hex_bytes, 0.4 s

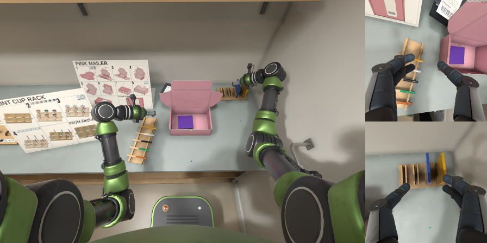R 352 646 661, 7 82 57, 100 -9 1, 66, tips 0 -42 145, 12 41 147, -12 41 146. L -183 634 429, 18 86 47, 98 -21 1, 45, tips 0 32 145, 12 -31 146, -12 -30 146. Base. Head 0 58. Camera 800, 0 85 53, 100 0 0

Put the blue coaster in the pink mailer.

81E8108158008008007AD8008008008008008008008008007FD8027FC800800800A3F800800800800800800800800800800800800800800
